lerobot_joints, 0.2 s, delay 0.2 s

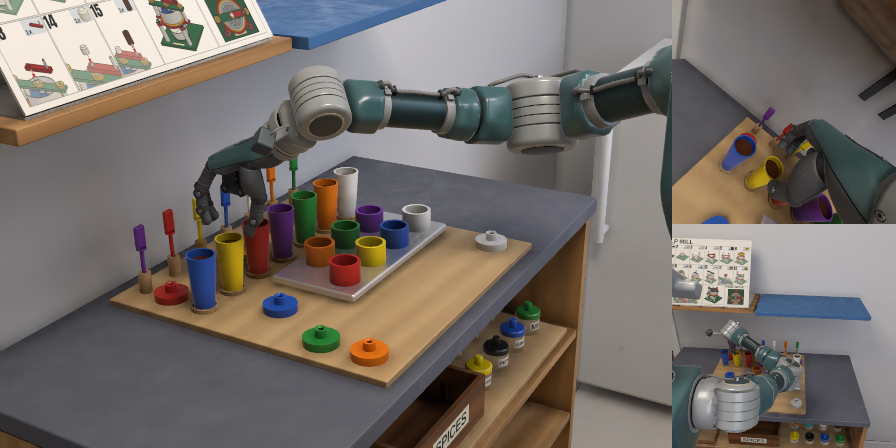R joints 64 22 -64 84 27 -71 52, 695 -15 117, 17 1 -99, 98 6 17, 47, tips 15 16 124, 24 78 125, 6 78 125, -10 40 66, -21 39 60. Torso joints 691. Base. Camera -54 961 613, 47 -79 -38, -86 -50 -2
{"j1.pos": 63.8, "j2.pos": 22.1, "j3.pos": -63.6, "j4.pos": 83.5, "j5.pos": 27.5, "j6.pos": -70.9, "j7.pos": 51.8, "grip.pos": 49, "thumb_x.pos": 15.2, "thumb_y.pos": 15.9, "thumb_z.pos": 124.1, "index_x.pos": 23.6, "index_y.pos": 77.8, "index_z.pos": 125.3, "middle_x.pos": 5.9, "middle_y.pos": 78.4, "middle_z.pos": 125.0, "ring_x.pos": -9.7, "ring_y.pos": 40.2, "ring_z.pos": 66.2, "little_x.pos": -20.9, "little_y.pos": 39.0, "little_z.pos": 59.6, "t1.pos": 690.7, "forward.pos": 0.0, "left.pos": 0.0, "turn_left.pos": 0.0}

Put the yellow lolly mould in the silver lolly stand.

{"j1.pos": 62.5, "j2.pos": 21.7, "j3.pos": -64.1, "j4.pos": 81.9, "j5.pos": 26.2, "j6.pos": -68.9, "j7.pos": 52.1, "grip.pos": 52, "thumb_x.pos": 15.2, "thumb_y.pos": 14.1, "thumb_z.pos": 124.0, "index_x.pos": 23.6, "index_y.pos": 79.5, "index_z.pos": 125.1, "middle_x.pos": 6.0, "middle_y.pos": 78.9, "middle_z.pos": 125.4, "ring_x.pos": -9.6, "ring_y.pos": 40.3, "ring_z.pos": 66.2, "little_x.pos": -21.1, "little_y.pos": 38.8, "little_z.pos": 59.6, "t1.pos": 690.7, "forward.pos": 0.1, "left.pos": 0.1, "turn_left.pos": 0.0}
